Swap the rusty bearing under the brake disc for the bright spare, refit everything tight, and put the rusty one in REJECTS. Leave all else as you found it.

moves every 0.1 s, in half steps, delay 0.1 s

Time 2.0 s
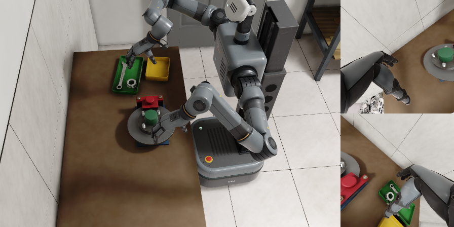C553 R464805549500600500401500483096t517487622i529606624m506607625r482607621e492780640 L497790442500600500599501516096t517513622i529394623m506393625r482393621e588802431

hold
R500496500 L500496500
R500486500e500486500 L500486500e500486500
R500472500e500472500 L500472500e500472500
R501460502e500462500 L501460502e500462500
R501452502e500456500 L501452502e497454500
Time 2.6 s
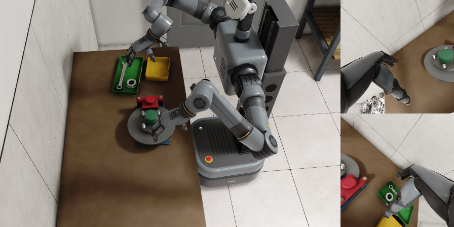C553 R464801549500600500401500483096t517487622i529606624m506607625r482607621e492777640 L497786441500600500599500517096t517513622i529394623m506393625r482393621e588799431

R500450500e500454500 L500448500e499450498
R500454500e500456500 L500454500e500454500
R500456500e500456500 L500456500e500456500
R500458500e500456500 L500458500e500458500
R500456500e500456500 L500456500e500458500
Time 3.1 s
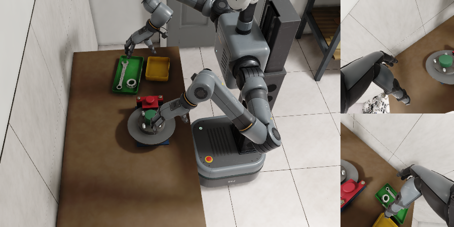C553 R464788549500600500401500483096t517487622i529606624m506607625r482607621e492765640 L497772442500600500599501516096t517513622i529394623m506393625r482393621e587786431

R500454500e500456500 L500454500e500456500
R500458500e500458500 L500458500e500458500
R500460500e500460500 L501460502e500460500
R501462502e500462500 L501464502e500462500
R501460502e500460500 L500462500e500462500
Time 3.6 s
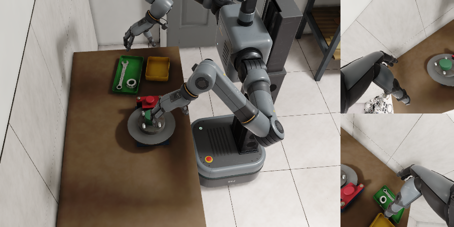C553 R464776549500600500401500483096t517487622i529606624m506607625r482607621e492753640 L497761442500600500599501516096t517513622i529394623m506393625r482393621e587775431

R500464500e501460502 L500464500e503462500
R500472500e501466502 L500472500e503470500
R500484500e498480501 L500484500e503482500
R500496500
hold
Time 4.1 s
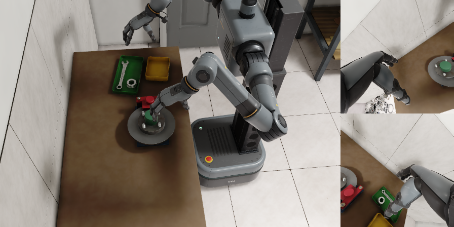C553 R464769549500600500401500483096t517487622i529606624m506607625r482607621e492744640 L497754442500600500599501516096t517513622i529394623m506393625r482393621e588766431

hold
hold
hold
B500500502
B500500507
B500500515
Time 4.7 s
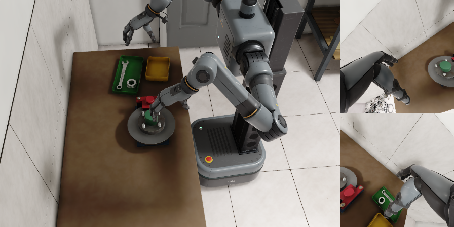C553 R464769549500600500401500483096t517487622i529606623m506607625r482607621e492744640 L497754442500600500599500517096t517513622i529394623m506393625r482393621e588766431

B500500523
L503500498 B500500530
B500500536
R500500497 B500500543
B500500548
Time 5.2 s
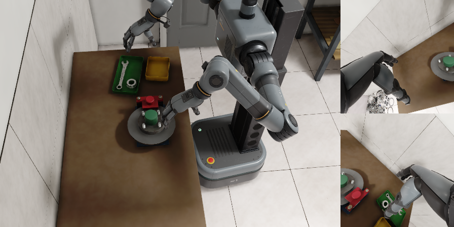C553 R465770538500600499403500475096t517487622i529606624m506607625r482607621e486744631 L508754434500600500597500525096t517513622i529394623m506393625r482393621e599766432

L502500499 B500500554
R502498499 B500500559
B500500564
L503498500 B500500568
B500500572
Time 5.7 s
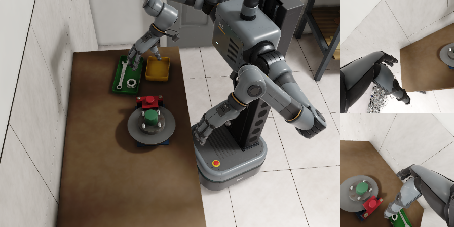C553 R473769512500600499411500455096t517487622i529606624m506607625r482607621e473744607 L537754420500600500589500545096t517513622i529394623m506393625r482393621e626766437

B500500577
B500500580
B500500582
L503500500 B500500584
B500500585
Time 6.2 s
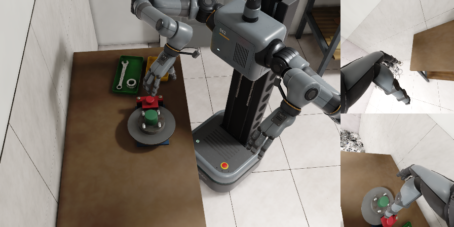C553 R492769481500600500427500431096t517487622i529606624m506607625r482607621e465744572 L580754411500600500573500569096t517513622i529394623m506393625r482393621e660766453

B500500586
B500500584
B500500585
B500500582
R501500502 B500500581
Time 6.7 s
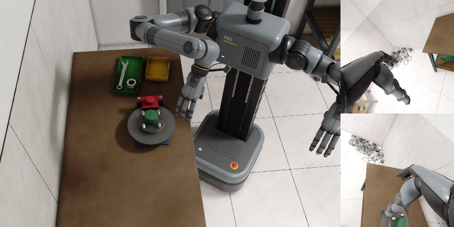C553 R523769454500600500453500412096t517487622i529606623m506607625r482607621e468744533 L628754415500600500547500588096t517513622i529394623m506393625r482393621e691767481

B500500578
B500500575
B500500571
B500500566
L497498500 B500500562
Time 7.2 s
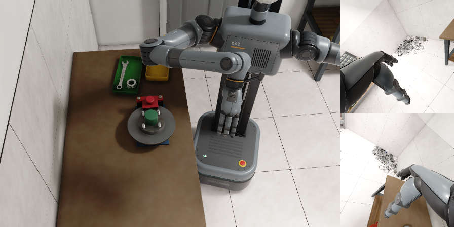C553 R556770440500600500480500402096t517487622i529606623m506607625r482607621e481744499 L668754433500600499520501598096t517513622i529394623m506393625r482393621e710767513

B500500556
B500500551
R497500500 B500500545
L497500500 B500500538
B500500531
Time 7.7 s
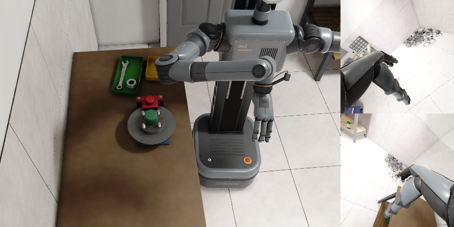C553 R580770436500600500499500400096t517487622i529606623m506607625r482607621e497744478 L692754450500600499501501600096t517513622i529394623m506393625r482393621e717766539

B500500524
R497500500 B500500518
R496500501 L498500497 B500500511
B501500504
B510500500
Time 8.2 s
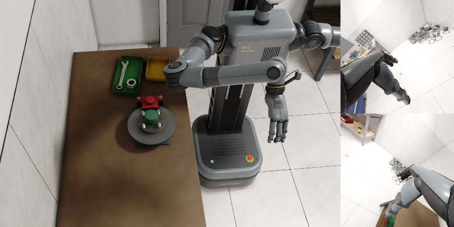C553 R593770435500600500509500400096t517487622i529606623m506607625r482607621e504744471 L702754461500600499491501600096t517513622i529394623m506393625r482393621e719766550

R499500498 B525500499
B539500499
B549500499
B555500499
B555500499
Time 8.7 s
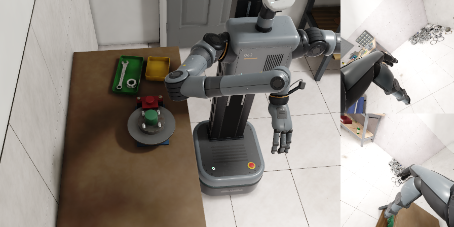C553 R594769421500600499509499400096t517487622i529606624m506607625r482607621e505744456 L703754446500600499491501600096t517513622i529394623m506393625r482393621e720766535

B547500500
L499496508 B535500500
B520500500
B507500499
B500500494
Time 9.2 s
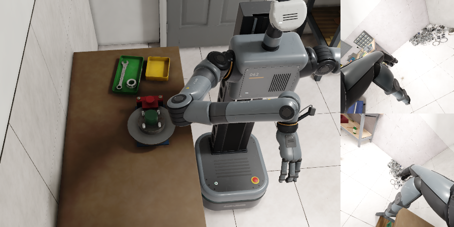C553 R596770397500600500509500400096t517487622i529606623m506607625r482607621e507744434 L706755422500600500491500600096t517513622i529394623m506393625r482393621e722766513

B498500487
B499500478
L497502492 B500500470
R496502495 B501500463
B500500457
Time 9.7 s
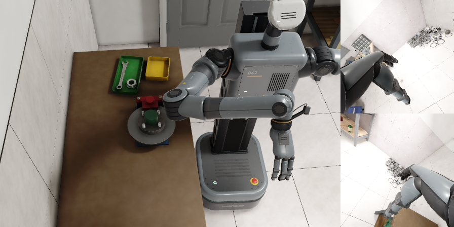C553 R589769398500600500503500400096t517487622i529606623m506607625r482607621e502744439 L699754417500600499497501600096t517513622i529394623m506393625r482393621e722766505

B500500452
B500500446
L498498501 B500500440
L498500497 B500500435
R497500500 B500500430
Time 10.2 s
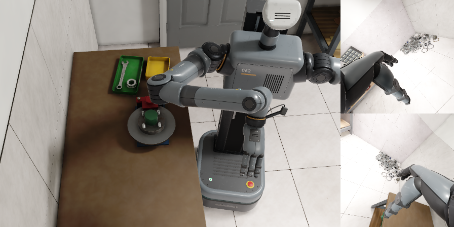C553 R565769401500600500484500401096t517487622i529606623m506607625r482607621e487744458 L677754399500600499516501599096t517513622i529394623m506393625r482393621e716766481

B500500427
B500500423
B500500419
B500500417
L498500501 B500500416
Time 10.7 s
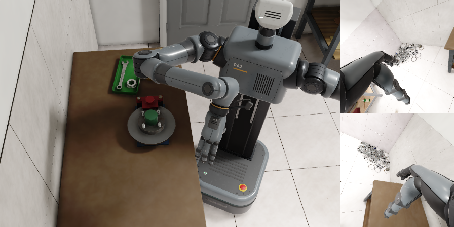C553 R531769414500600500458500409096t517487622i529606623m506607625r482607621e473744490 L639754380500600500543500590096t517513622i529394623m506393625r482393621e699766449

R498500501 B500500416
B500500416
B500500416
B500500417
B500500419
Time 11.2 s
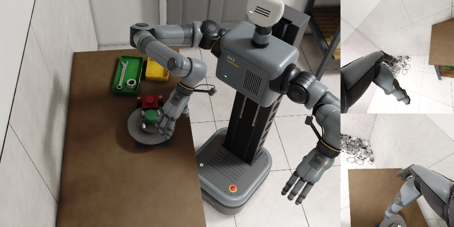C553 R500770439500600500431500427096t517487622i529606623m506607625r482607621e468744529 L591754373500600500569500573096t517513622i529394623m506393625r482393621e670766419

B500500421
B500500425
B500500429
B500500434
B500500439
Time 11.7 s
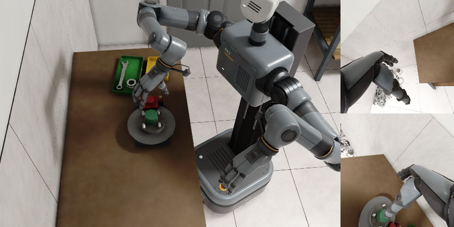C553 R479770469500600499413500450096t517487622i529606623m506607625r482607621e475744565 L547754380500600500587500550096t517513622i529394623m506393625r482393621e636766402

B500500444
R502500499 B500500450
L502500499 B500500456
R502498499 B500500463
L503500498 B500500470
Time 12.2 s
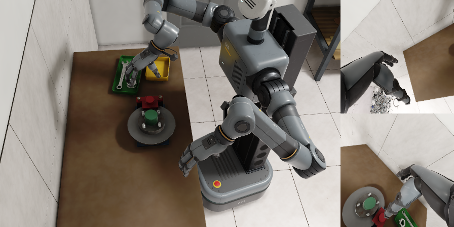C553 R470770493500600499405500469096t517487622i529606623m506607625r482607621e485744588 L519754392500600500595500531096t517513622i529394623m506393625r482393621e611766395

B500500477
R502500499 B500500485
R500500497 L503500498 B500500492
hold
L502500499
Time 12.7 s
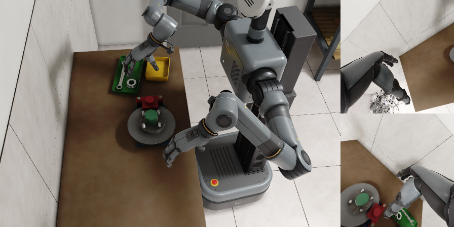C553 R468769503500600499403500476096t517487622i529606623m506607625r482607621e491744596 L509754398500600500597500523096t517513622i529394623m506393625r482393621e600766394

hold
hold
hold
hold
Lr501508501
Lr503537497
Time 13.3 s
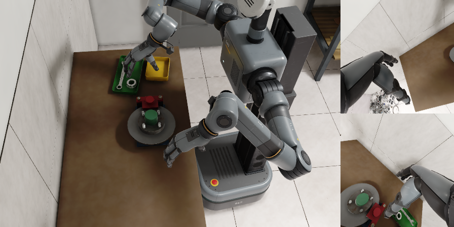C553 R468769503500600500403500476096t517487622i529606623m506607625r482607621e491744596 L509754398500600500597501523096t517513622i529394623m506393625r482393621e600766394

Lr505562472
Lr504556453
Lr502530451
Lr500507471
Lr500500489
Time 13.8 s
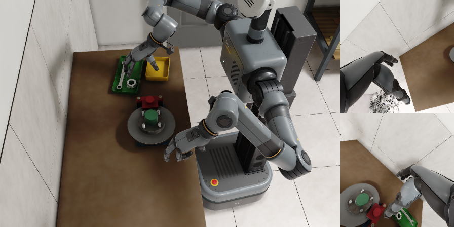C553 R468769503500600500403500476096t517487622i529606623m506607625r482607621e491744596 L510754398500600500597501523096t517513622i529394623m506393625r487460574e600766394

Lr500499496
Rm500499500
Rm500485500r501492501 Lr500500499
Rm500453486r503463497
Ri500499500m500444466r505438472
Rm500456454r504445451
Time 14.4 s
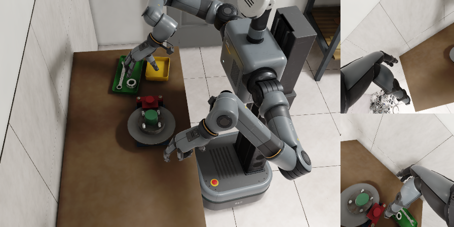C553 R468769503500600500403500476093t517487622i529606623m506588624r483595622e491744596 L510754398500600500597501523096t517513622i529394623m506393625r487460567e600766394

Rm500480464r502471454
Rr500493474
Rm500499494
Rm500500498r500500494
R504510505500504500500t500505502i499490502 L492510503t500495502i499505501m500506500
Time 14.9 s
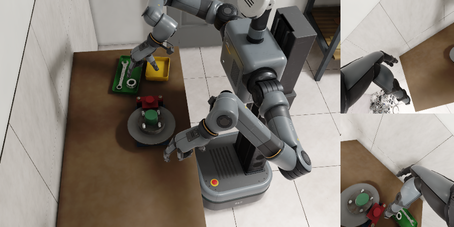C553 R468769503500600500403500476070t517487622i529605624m506544577r487540572e491744596 L510754398500600500597501523096t517513622i529394623m506393625r487460567e600766394

R511528511500514500500t500511502i498484500 L476528511500502500500t500489502i499511501m500511500
R519552521500526500500i499485498 L456550521500504500500t500489502i499511501m500512500
R527576529500536500500t500511500i499488492 L437570530500504500500i500505500m500505500
R532592536500542500500t500510496i499489486e500514503 L427584536500506500500t500497500i500503500m500505500
R534600537500546500500t500510491i499489487e500498500 L421590538500506500500t500498500i500502500
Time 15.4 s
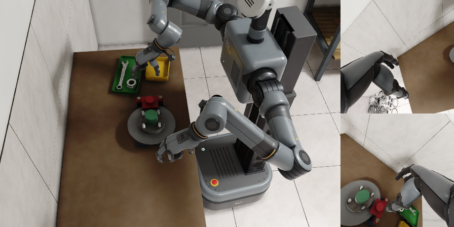C553 R472780507500600499400500494050t517499624i527587622m506544575r487540567e491747597 L501764402500600500598500521081t517502624i528405625m506405625r487460567e600765394

R536600538502546499500t500512485i499490492e498488491 L421592538500506503500t500501500i500501500m500501500
R538600539502548499500t500511487e495484481 L422594537500506503500t500490501i500506501m500505500r500500498e455498497
R536598538500546500500t500511492e493490475 L421592535501506502500t500500499i500501500m500501500r500500499e430550493
R532600536500542500500t500504499i500497499e491502472 L415592540501506502500t500494500i500503500m500504500
R525590529502538499500t501510497i499487495m500500497r500500498e488508469 L416592542500506503500t500484500i499508500m500508499r500500498
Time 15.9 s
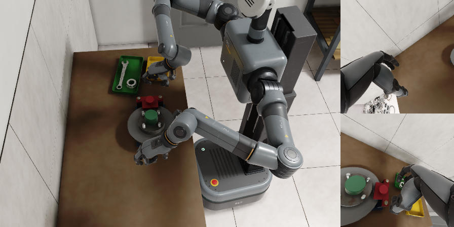C553 R482808517499600500407500537025t517517608i526573609m506544575r487540567e490745594 L480789412501600500599499516070t517496625i528410625m506409625r487460566e589763393

R519576521502534499500t500504499i500498500m500500499r500500501e488510464 L419592542500506503500t500502500i500498500m500498500r500500501
R513556513500528500500t501508497i500494498m500500499r500500499e491516472 L426586539501506502500
R506536505500518500500t499499501i500505503m500500501r500500501 L436574534500506503500
R503518500500508500500m500500501 L449558526498504501500
R500506500t499497501 L465538517
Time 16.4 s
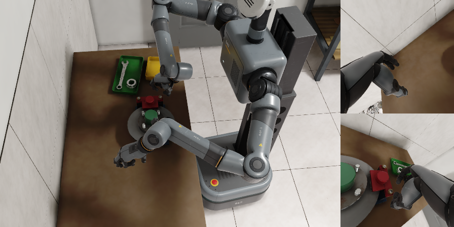C553 R486827522500600500421500561013t518525607i526566607m506544574r487540566e487749586 L459812421501600500599499511073t517497624i528408625m506408625r487460567e569780398

Ri500502500 L480520510500502503500
L494508505
hold
hold
hold
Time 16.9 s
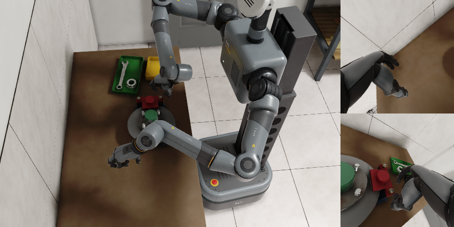C553 R486827522500600500422500562018t517523608i526570609m506544575r487540567e487749586 L454818424500600500600500509075t517499624i528408625m506407625r487460567e564784400

R500514503t500502500i500499500
R496526505t501507498i500494498m500500498r500500498
R495528504500498500500t501502499i500498499m500499500r500500499
R497526502t501507498i500493498m500500498r500500498
R500522500t500498501i500502501m500500501r500500501
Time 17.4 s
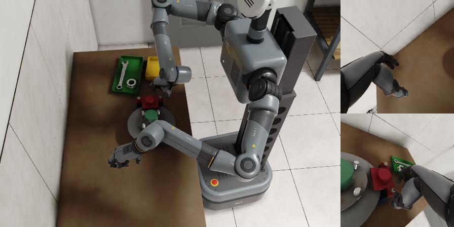C553 R486832523500600500421500562012t518527607i526566608m506544574r487540565e487751586 L454818424500600500600500509075t517499624i528408625m506407625r487460567e564784400

R501518502 L500500500
R501510502
hold
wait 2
R500502500
R500504500
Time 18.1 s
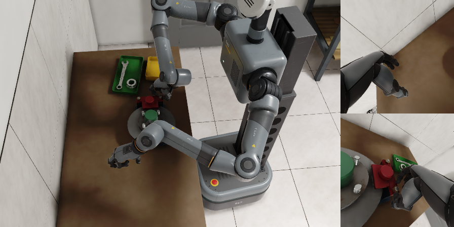C553 R486836523500600500421500561014t518525607i526568609m506544575r487540566e487753586 L454818424500600500600500509075t517499624i528408625m506407625r487460567e564784400

R500506500
R500508500
R500508500
R500506500
R500506500
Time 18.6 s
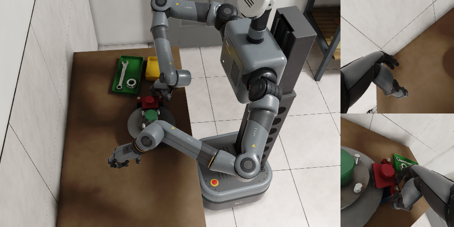C553 R485837523500600500421500561014t518525607i526568609m506544575r487540566e486754585 L454818424500600500600500509075t517499624i528408625m506407625r487460567e564784400

R500500500
Ri500500501
hold
hold
hold
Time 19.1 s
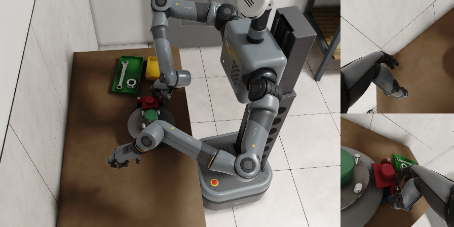C553 R485837523500600500421500562014t518525607i526568609m506544575r487540566e486754585 L454818424500600500600500509075t517499624i528408625m506407625r487460567e564784400

hold
R501498502t500503500i500497500
R501496502t500505500i500495500
R500496503
Ri500495500
Ri500495500
Rt500501500i500495500
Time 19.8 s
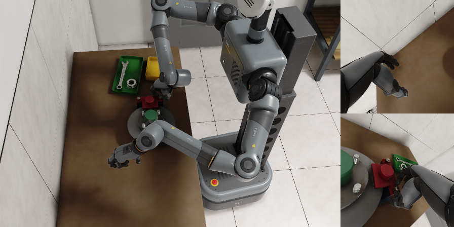C553 R486837523500600500421500561007t518529607i525563609m506544575r487540566e487754586 L454818424500600500600500509075t517499624i528408625m506407625r487460567e564784400

Rt500502500i500495500
Rt500503500i500500499
Rt500501499i500497498
Rt501506496i500492495m500500498r500500498
Rt501511494i499487493m500500497r500500497
Rt501511495
R502500499499496498500m500500497r500500497
